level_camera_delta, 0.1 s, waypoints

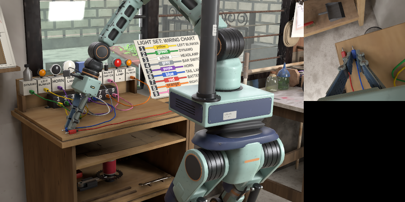R -284 490 1484, -35 91 -25, -59 -1 81, 12. Camera 530, 0 26 97, 100 -1 0

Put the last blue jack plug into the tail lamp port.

R504463503500500500488
